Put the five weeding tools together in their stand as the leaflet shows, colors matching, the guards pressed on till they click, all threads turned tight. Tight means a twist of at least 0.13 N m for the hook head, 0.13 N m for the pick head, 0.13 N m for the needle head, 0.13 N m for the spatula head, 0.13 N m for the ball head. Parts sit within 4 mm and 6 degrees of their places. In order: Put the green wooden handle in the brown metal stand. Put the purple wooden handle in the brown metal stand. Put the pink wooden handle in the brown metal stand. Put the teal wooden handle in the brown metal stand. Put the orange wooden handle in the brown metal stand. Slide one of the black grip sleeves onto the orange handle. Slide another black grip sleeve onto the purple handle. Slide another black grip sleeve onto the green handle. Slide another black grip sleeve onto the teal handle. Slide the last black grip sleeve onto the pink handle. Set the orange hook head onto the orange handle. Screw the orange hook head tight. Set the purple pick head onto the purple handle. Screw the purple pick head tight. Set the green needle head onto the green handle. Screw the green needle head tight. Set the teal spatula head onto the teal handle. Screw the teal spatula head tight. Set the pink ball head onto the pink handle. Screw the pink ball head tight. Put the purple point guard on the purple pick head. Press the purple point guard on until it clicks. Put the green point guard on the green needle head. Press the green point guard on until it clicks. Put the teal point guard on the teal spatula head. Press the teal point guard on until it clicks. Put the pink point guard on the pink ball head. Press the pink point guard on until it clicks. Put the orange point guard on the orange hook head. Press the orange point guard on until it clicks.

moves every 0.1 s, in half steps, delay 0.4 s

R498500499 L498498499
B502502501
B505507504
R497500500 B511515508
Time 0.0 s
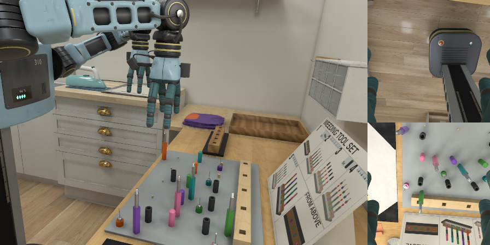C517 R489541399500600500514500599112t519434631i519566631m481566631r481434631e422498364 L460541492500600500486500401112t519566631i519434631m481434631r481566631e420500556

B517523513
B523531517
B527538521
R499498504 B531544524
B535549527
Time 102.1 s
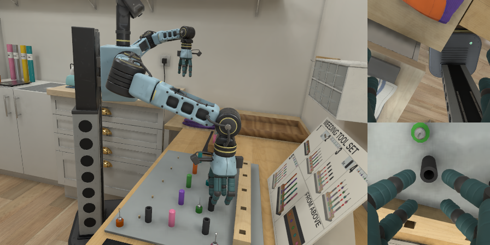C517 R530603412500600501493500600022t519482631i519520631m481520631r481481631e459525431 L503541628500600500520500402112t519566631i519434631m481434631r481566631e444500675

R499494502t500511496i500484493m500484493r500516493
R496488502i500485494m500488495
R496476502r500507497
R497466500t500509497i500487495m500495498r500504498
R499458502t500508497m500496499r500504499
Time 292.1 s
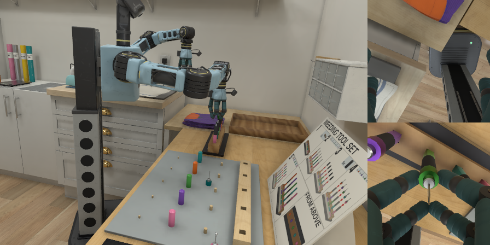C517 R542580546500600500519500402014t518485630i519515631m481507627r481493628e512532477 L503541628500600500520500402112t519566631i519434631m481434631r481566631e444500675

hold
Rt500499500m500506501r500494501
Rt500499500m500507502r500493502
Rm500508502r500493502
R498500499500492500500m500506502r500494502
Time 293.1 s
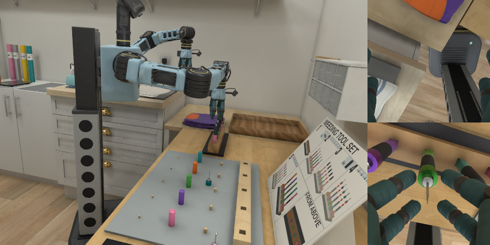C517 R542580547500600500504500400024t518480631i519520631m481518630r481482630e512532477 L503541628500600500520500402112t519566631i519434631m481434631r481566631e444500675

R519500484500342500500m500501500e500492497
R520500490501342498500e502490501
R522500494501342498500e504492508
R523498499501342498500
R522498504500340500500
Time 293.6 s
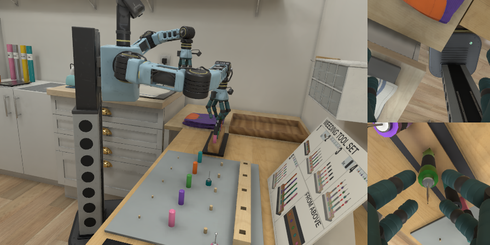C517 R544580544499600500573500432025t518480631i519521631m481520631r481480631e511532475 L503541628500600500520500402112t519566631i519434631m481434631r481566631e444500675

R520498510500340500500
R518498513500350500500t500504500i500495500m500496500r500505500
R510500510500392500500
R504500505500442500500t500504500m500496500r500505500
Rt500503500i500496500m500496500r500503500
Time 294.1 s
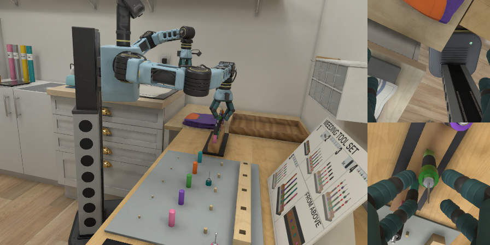C517 R548580543500600500595500532025t518480631i519521631m481521631r481480631e511531476 L503541628500600500520500402112t519566631i519434631m481434631r481566631e444500675

R498498499501504498500i500496499m500497499r500504499e500496500
R495498494501546498500t500505498i500491497m500493497r500508497e499492494
R488498489500592500500t500507497i500487495m500490496r500511495
R482500487500628500500
R477498488500646500500t500508497i500487495m500493498r500507498
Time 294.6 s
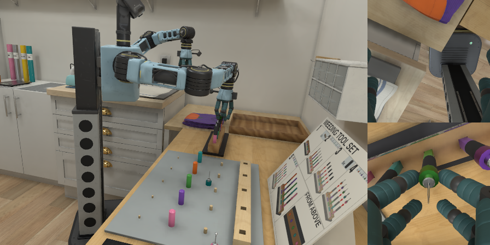C517 R551580545499600500554501584016t518484631i519517631m481516631r481485631e512531479 L503541628500600500520500402112t519566631i519434631m481434631r481566631e444500675

R474498491500652500500r500504499
R474498496500654500500e495506489
R474498501500654500500e497500493
R475498507500654500500
R477500511500654500500
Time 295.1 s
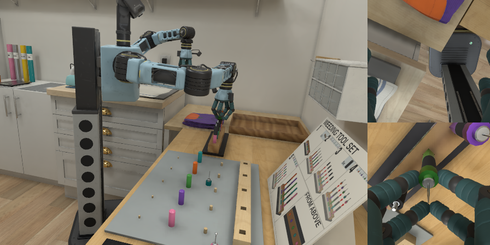C517 R549580543500600500591500542014t518485630i519515631m481508628r481494627e512531476 L503541628500600500520500402112t519566631i519434631m481434631r481566631e444500675

R481500513500656500500
R484500518500656500500i500488496m500497499r500502499
R489498519500648500500e506504516
R491498516500608500500
R494498508500564500500t500505498i500491497m500498499
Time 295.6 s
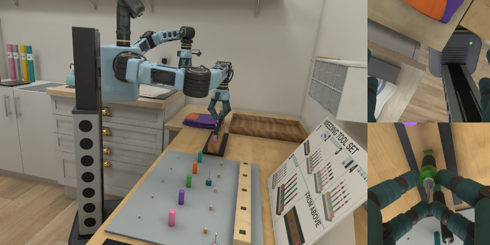C517 R544580544500600500582500443014t518485630i519515631m481507628r481494628e511531475 L503541628500600500520500402112t519566631i519434631m481434631r481566631e444500675

R496500502500530500500t500502500i500497499m500499500r500501500
R498500499500508500500t500499500i500501500m500501500r500499500
R500500493500462500500t500497500i500503500m500503500r500497500
R503500485500410500500t500496500i500504500m500505500r500496500
R507498480500370500500m500504500
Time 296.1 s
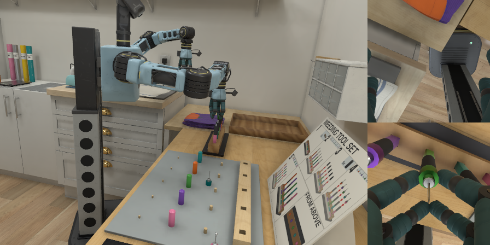C517 R542580547500600500510500401014t518485630i519515631m481507628r481494628e512532477 L503541628500600500520500402112t519566631i519434631m481434631r481566631e444500675

R511498478500350500500t500499500m500506501r500493501e497492490
R514498481502344501500t500499500m500507502r500492502e497490490
R516498484502342501500i500501500m500506502r500492502e499488494
R520500490500342500500m500505502r500494502
R522498494501342498500
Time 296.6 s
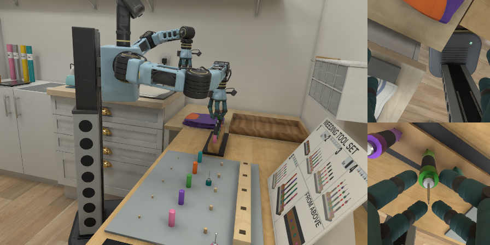C517 R543580545500600500540500408022t518481631i519519631m481512628r481490628e511533476 L503541628500600500520500402112t519566631i519434631m481434631r481566631e444500675

R523498499500342500500
R521498505500342500500r500498500
R520500510500342500500m500501500r500499500e506496519
R518500513500350500500t501504500i500495500m500495500r500504500e506492519
R510500510500392500500
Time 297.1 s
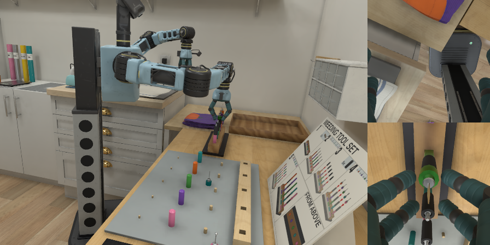C517 R546580543500600500599500490024t518480631i519520631m481519631r481481631e511531475 L503541628500600500520500402112t519566631i519434631m481434631r481566631e444500675

R504498505500442500500t500504500i500495500m500495500
R500498500t500501500i500498499m500498499r500501500
R498498496501504498500t500504499i500493497m500494498r500506498
R493498493501546498500t500507497i500488495m500490496r500510496
R488500489500592500500t500508497i500487495m500489496r500511496
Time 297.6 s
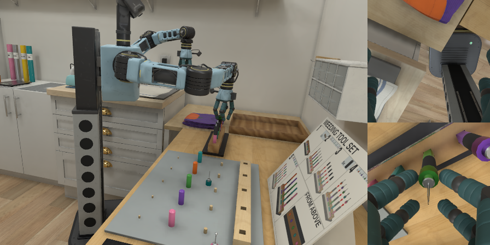C517 R550580544499600500562501579018t519483631i519517631m481517631r481483631e512530478 L503541628500600500520500402112t519566631i519434631m481434631r481566631e444500675

R482500487500628500500t500508497m500492497r500508497
R478500489500646500500e495504486
R476498492500652500500e495502486
R474498496500654500500e495500486
R474498501500654500500e497502493
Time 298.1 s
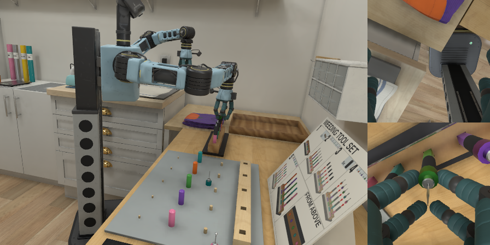C517 R550580544500600500569500573014t519485630i519515630m481507628r481492628e512530477 L503541628500600500520500402112t519566631i519434631m481434631r481566631e444500675

R476500505500654500500e500504500
R477500511500654500500e500506503
R479500515500654500500e503506510
R484498518500654500500e503508512
R489498519500646500500e506504516
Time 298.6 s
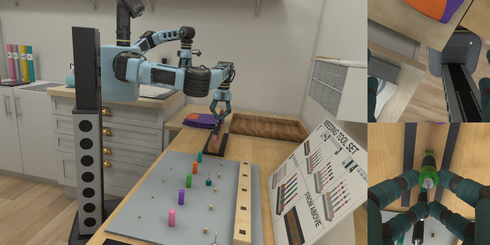C517 R546580543500600500598500481014t519485630i519515630m481506628r481493628e511531475 L503541628500600500520500402112t519566631i519434631m481434631r481566631e444500675

R492498514500608500500
R494498508500564500500t500506498i500491497m500497499r500503499
R495498504500530500500t500502500i500497499m500499500r500501500
R497498500500516500500t500499500i500501500m500501500r500499500
R497500500t500497500i500503500m500503500r500497500
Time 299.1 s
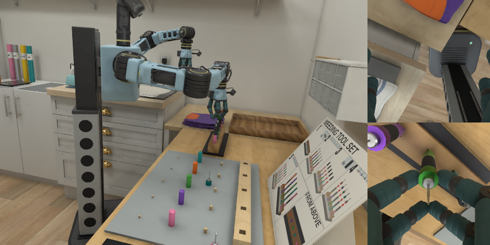C517 R543580546500600500534500406014t519485630i519515630m481506628r481493628e511532476 L503541628500600500520500402112t519566631i519434631m481434631r481566631e444500675

Rt500496500i500503500m500504500r500496500
hold
Rt500499500i500502500m500507501r500494501
Ri500502500m500508502r500493502
Rt500499500m500508502r500493502
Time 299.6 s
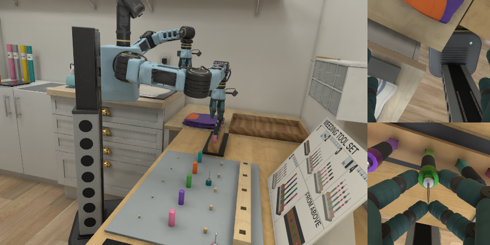C517 R542580547500600500504500400017t519483631i519517631m481507628r481491628e512532477 L503541628500600500520500402112t519566631i519434631m481434631r481566631e444500675

R500498497501492498500m500506502r500495502
R500498490500454500500r500496501
R502498484500408500500r500498501
R505500479500370500500
R511500478500350500500m500501500
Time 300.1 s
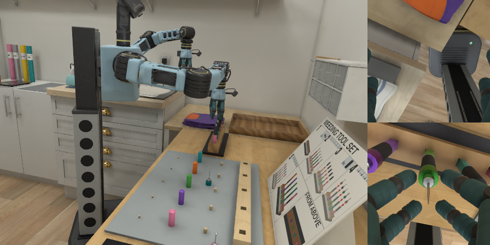C517 R542580547500600500504500400023t519480631i519520631m481516630r481483629e512532477 L503541628500600500520500402112t519566631i519434631m481434631r481566631e444500675

R516500482500344500500r500499500e497492490
R519498484500342500500e500492497
R520498490500342500500e502488501
R522498494500342500500
R523498499500342500500
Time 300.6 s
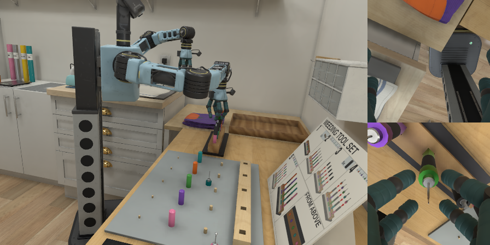C517 R543580545500600500557500418025t519479631i519520631m481520631r481480631e511532475 L503541628500600500520500402112t519566631i519434631m481434631r481566631e444500675

R522498504500340500500
R520498510500340500500
R518500513500350500500t500504500i500496500m500496500r500504500e506496519
R510500510500394500500e506494516
Rt500504500i500496500m500496500r500504500
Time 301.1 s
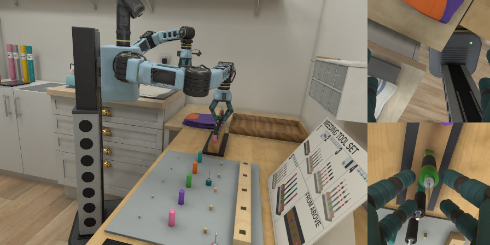C517 R547580543500600500599500511025t519479631i519520631m481520631r481479631e511531475 L503541628500600500520500402112t519566631i519434631m481434631r481566631e444500675

R500498500500480500500t500504500i500496500m500496500r500504500
R497498498500504500500t500502500i500496499m500496499r500504499
R493498493500546500500t500505498i500491497m500492497r500508497
R488500489500592500500t500507497i500487495m500489496r500511496
R482500487500628500500i500488495
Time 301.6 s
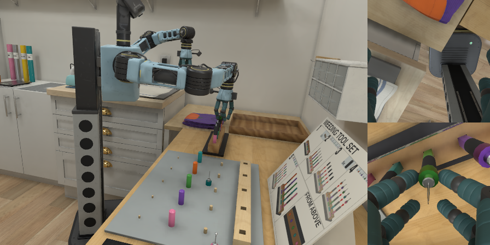C517 R551580545500600500556500583018t519483631i519517631m481517631r481483631e512530478 L503541628500600500520500402112t519566631i519434631m481434631r481566631e444500675

R478500489501646498500t500508497i500487495m500494497r500507497e494502484
R476498492500652500500m500496498r500504498
R474498496500654500500r500504499
R474498501500654500500m500497499
R475498507500654500500
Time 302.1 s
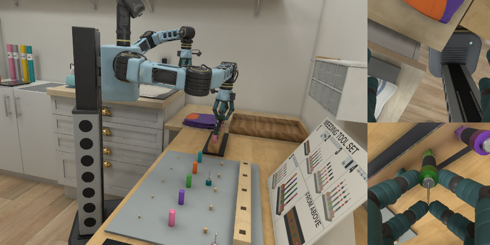C517 R549580544499600500581501559014t518485630i519515631m481507628r481493628e512531477 L503541628500600500520500402112t519566631i519434631m481434631r481566631e444500675

R477498511500654500500e500504503
R479498515500654500500e503500507
R484500518500654500500
R489500519500646500500
R492498514500608500500
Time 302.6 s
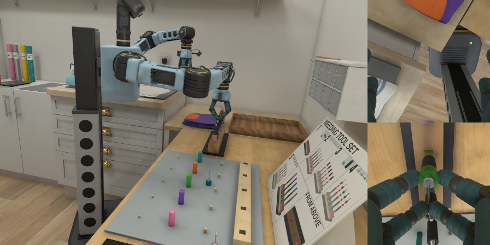C517 R545580543500600500592500461014t518485630i519515630m481507628r481494628e511532475 L503541628500600500520500402112t519566631i519434631m481434631r481566631e444500675

R494498508500564500500t500506498i500490497m500497499r500502499
R496498502500532500500t500502500i500497499m500499500r500501500
R497498500500508500500t500499500i500501500m500501500r500499500
R500500493500462500500t500497500i500503500m500503500r500497500
R503500485500410500500t500496500i500504500m500504500r500496500
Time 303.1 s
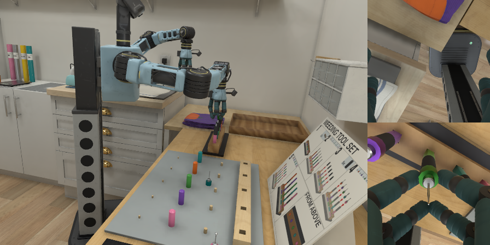C517 R542580546500600500519500402014t518485630i519515630m481507628r481494628e512533477 L503541628500600500520500402112t519566631i519434631m481434631r481566631e444500675

R507500480500370500500e494492484
R511498478500350500500t500499500m500507501r500493501e497488488
R514498481500344500500t500499500m500508502r500492502
R516498484500342500500i500501500m500507502r500492502
R520500490500342500500m500505502
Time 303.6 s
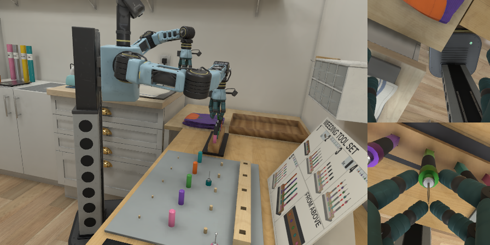C517 R542580546500600500522500403020t518482631i519518631m481509628r481491628e512533477 L503541628500600500520500402112t519566631i519434631m481434631r481566631e444500675

R522500494500342500500m500503501r500496501
R523500499502342501500m500502501e505492511
R522498504502342501500
R520498510500342500500
R518498513501350498500t500504500i500495500m500495500r500504500
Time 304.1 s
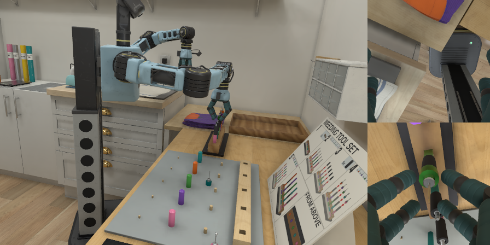C517 R545580543500600500595500469024t518480631i519520631m481518630r481482630e511531475 L503541628500600500520500402112t519566631i519434631m481434631r481566631e444500675

R510498510501392498500
R504498505500442500500t500504500m500495500r500504500
Rt500501500i500499500m500498500r500501500
R497500498500504500500t500503499i500494498m500494498r500505498
R493500493500546500500t500506498i500489496m500490496r500510497
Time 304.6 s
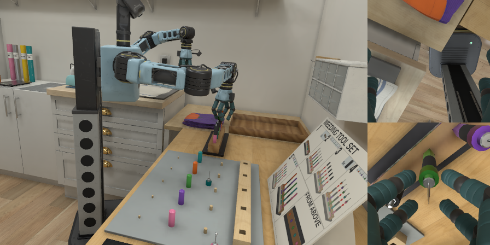C517 R550580544500600500574500568023t518481631i519520631m481519631r481480631e512530477 L503541628500600500520500402112t519566631i519434631m481434631r481566631e444500675

R488500489500592500500t500508497i500487495m500489495r500511496e495500486
R482500487500628500500i500489496e494498484
R479498488500646500500t500508497i500488495m500495498r500505498
R476498492500652500500
R474498496500654500500
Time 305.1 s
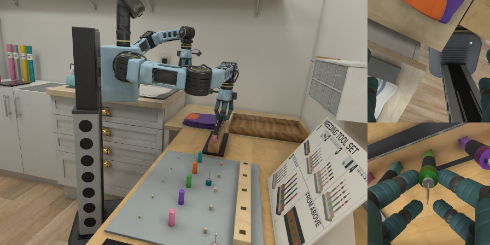C517 R550580545500600500559500581015t518484631i519515631m481511630r481487629e512531478 L503541628500600500520500402112t519566631i519434631m481434631r481566631e444500675

R474498501500654500500
R476498505500654500500e500502500
R477498511500654500500e503502507
R479500515500654500500e503500507
R484500518500654500500
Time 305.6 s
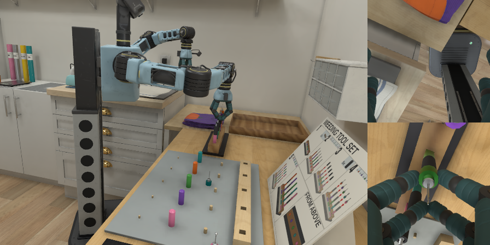C517 R547580543500600500600500502014t518485630i519515630m481506627r481493628e511531475 L503541628500600500520500402112t519566631i519434631m481434631r481566631e444500675

R488500521500648500500
R492498514500608500500
R494498508500564500500t500506498i500491497m500497499r500503499
R496498502500530500500t500502500i500497499m500499500r500501500
R497498500500508500500t500499500i500501500m500501500r500499500
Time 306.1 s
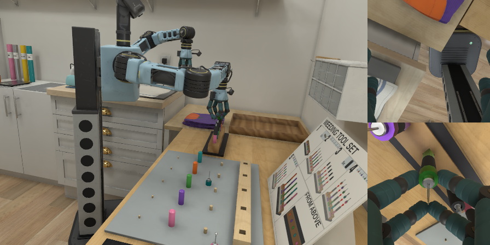C517 R543580545500600500552500415014t518485630i519515630m481505627r481493628e511532475 L503541628500600500520500402112t519566631i519434631m481434631r481566631e444500675

R500500493500462500500t500497500i500503500m500503500r500497500
R501500486500414500500t500496500i500504500m500504500r500496500
R505500479500374500500e497490488
R508498479500354500500t500499500m500507501r500494501
R514498481500348500500m500509502r500493502
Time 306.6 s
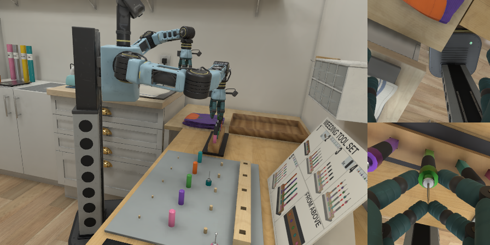C517 R542580547500600500506500400016t518484631i519516631m481506628r481492628e512533477 L503541628500600500520500402112t519566631i519434631m481434631r481566631e444500675

R518498486500346500500t500499500i500501500m500508502r500493502
R520500490500346500500m500506502r500495502
R522500494500346500500e503496507
R523500499500346500500m500503501r500498501e505490511
R522498504500344500500
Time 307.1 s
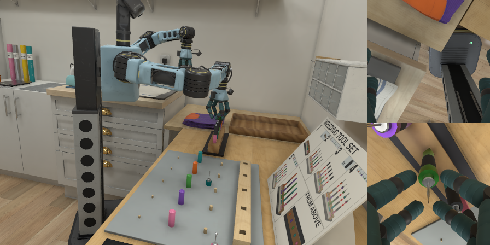C517 R544580544500600500572500431023t518481631i519520631m481514629r481485629e511532475 L503541628500600500520500402112t519566631i519434631m481434631r481566631e444500675

R521498508500344500500
R517498510500352500500
R511498508500392500500
R504498505500436500500
hold
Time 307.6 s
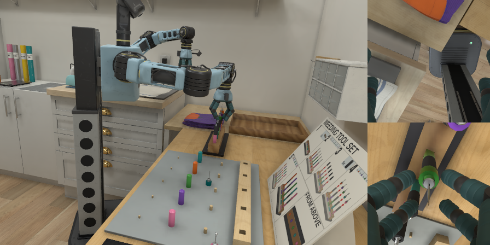C517 R548580543500600500596500527025t518479631i519520631m481520631r481480631e512531476 L503541628500600500520500402112t519566631i519434631m481434631r481566631e444500675

hold
R498500499
hold
Rt500504500i500496500m500496500r500505500
R498498499500504500500
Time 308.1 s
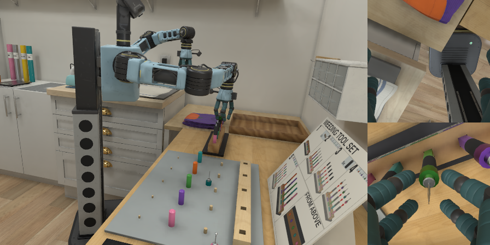C517 R550580545500600499557501582025t518479631i519520631m481520631r481480631e512530478 L503541628500600500520500402112t519566631i519434631m481434631r481566631e444500675

R498498499t500504500i500496500m500496500r500505500
Rt500504500i500496500m500496500r500505500
Rt500504500i500496500m500496500
Rt501500500i500499500m500499500r500501500
R498500499501510498500t500508497i500485494m500487495r500513494
R493500493501550498500t500517492i500473486m500476487r500525486
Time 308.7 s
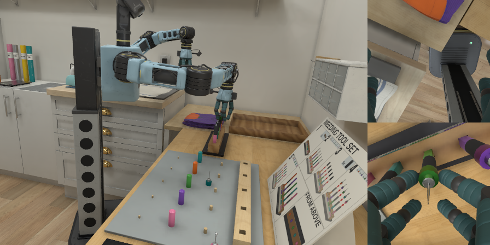C517 R550580545500600499557501582018t518483631i519517631m481517631r481484631e512530479 L503541628500600500520500402112t519566631i519434631m481434631r481566631e444500675

R487500488500596500500t500520490i500470483m500474484r500527483e495502486
R481498486500634500500t500518491i500473485m500481489r500519488e494500484
R477498488500644500500r500519489e494498484
R481498492500610500500t500518492
R488498496500566500500
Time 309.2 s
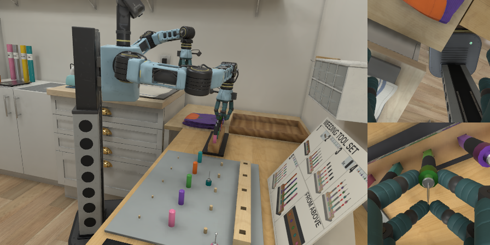C517 R550580545500600500562500578013t518485630i519514631m481507628r481495628e512531478 L503541628500600500520500402112t519566631i519434631m481434631r481566631e444500675

R494498498r500518489
hold
hold
Rt500517493i500473486m500482490r500518490
R497498498500506500500
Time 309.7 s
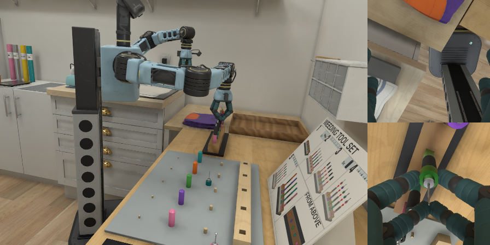C517 R547580543500600500599500512012t518486630i519514630m481506628r481496627e511531475 L503541628500600500520500402112t519566631i519434631m481434631r481566631e444500675

R491498499500540500500
R486498499500578500500
R480498503500610500500t501516493i500475487m500483491r500516490
R479498505501624498500m500484491r500516491
R481498509501628498500i500476488r500515491e500504503
R482498512501628498500e500504503
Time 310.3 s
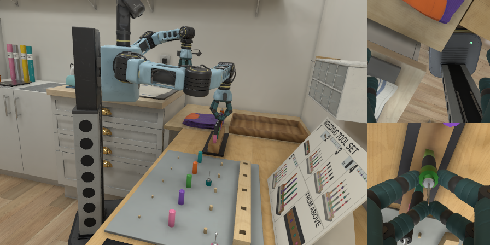C517 R547580543500600499600500503012t518486630i519514631m481506628r481496628e511531475 L503541628500600500520500402112t519566631i519434631m481434631r481566631e444500675

R485498514502622501500e503498507
R488498513502610501500t500515494m500485492
R492498511500588500500
R494498508500566500500
R495498504500542500500
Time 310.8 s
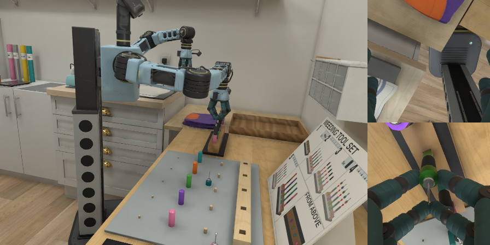C517 R544580544500600500573500432012t519486630i519514631m481507628r481496628e511532475 L503541628500600500520500402112t519566631i519434631m481434631r481566631e444500675

hold
hold
Ri500477489r500514492
hold
hold
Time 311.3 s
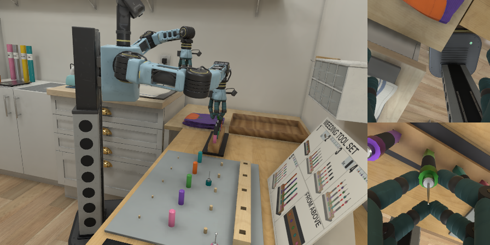C517 R542580546500600500524500403013t517485630i519514631m481507628r481496628e512532476 L503541628500600500520500402112t519566631i519434631m481434631r481566631e444500675

Rt501508497i500488495m500493496r500507496
R498496499t500499500i500499500m500501500r500501500
Rt500498500i500502500m500502500r500498500
Rt500496500i500504500m500504500r500496500
Rt500493500i500507500m500509501r500488501
Rt501492500i500507500m500511502r500486502
Rt501497500i500504500m500510502r500488502
